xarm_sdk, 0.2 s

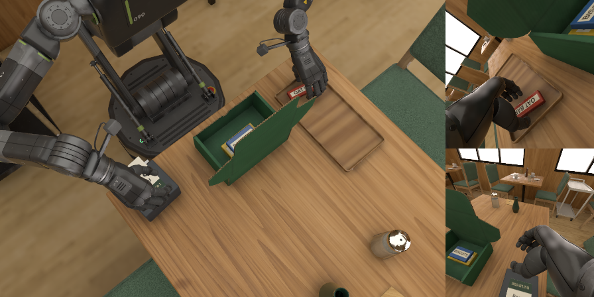R 505 -266 963, 0 53 -85, 100 1 0, 33, tips 15 23 124, 21 70 125, 4 71 125, -12 71 122, -27 73 109. L 482 259 775, 8 12 -99, -98 19 -6, 50, tips 15 -14 125, 21 -80 125, 4 -79 125, -12 -80 122, -27 -81 110. Base. Camera 808 -312 1891, -28 21 -94, 63 78 -1
right.set_servo_cartesian([505.3, -266.4, 963.1, 179.9, -31.9, 90.4])
right.set_gripper_position(292)
right.move_thumb(15.0, 22.8, 124.4)
right.move_index(21.0, 70.4, 125.4)
right.move_middle(4.0, 71.0, 124.9)
right.move_ring(-12.5, 71.4, 121.7)
right.move_little(-27.4, 73.2, 109.2)
left.set_servo_cartesian([481.9, 259.5, 774.6, -176.6, 7.9, -100.4])
left.set_gripper_position(444)
left.move_thumb(14.8, -14.3, 124.7)
left.move_index(21.4, -79.5, 125.4)
left.move_middle(4.3, -79.3, 125.3)
left.move_ring(-12.3, -79.6, 121.7)
left.move_little(-27.3, -81.2, 109.6)
base.move(0.0, 0.0, 0.0)

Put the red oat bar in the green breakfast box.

right.set_servo_cartesian([505.0, -266.4, 963.3, 179.9, -32.0, 90.4])
right.set_gripper_position(293)
right.move_thumb(15.1, 22.6, 125.0)
right.move_index(20.9, 70.4, 125.1)
right.move_middle(4.0, 70.6, 125.4)
right.move_ring(-12.5, 71.4, 121.8)
right.move_little(-27.3, 73.0, 109.2)
left.set_servo_cartesian([481.7, 260.2, 763.6, -176.5, 7.9, -100.4])
left.set_gripper_position(415)
left.move_thumb(14.8, -19.2, 124.7)
left.move_index(21.4, -77.5, 125.4)
left.move_middle(4.3, -78.3, 125.3)
left.move_ring(-12.4, -76.8, 121.6)
left.move_little(-27.0, -78.1, 109.6)
base.move(-0.1, 0.1, 0.0)
